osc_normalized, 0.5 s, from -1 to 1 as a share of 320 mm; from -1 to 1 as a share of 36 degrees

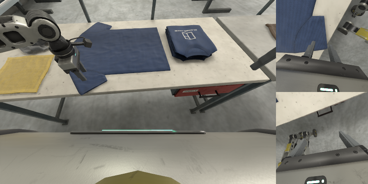R 316 -439 1036, 0 0 -100, 0 -100 0, 110. L 388 262 906, 0 0 -100, -96 -26 0, 45. Base. Head 0 62. Camera 104 0 1256, 47 0 -88, 0 -100 0

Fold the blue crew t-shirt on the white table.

[0.000, 0.000, 0.000, 0.000, 0.000, 0.000, -1.00, -0.008, 0.086, -0.097, -0.004, 0.003, -0.246, 0.18, 0.000, 0.000, 0.000, 0.000, 0.000]
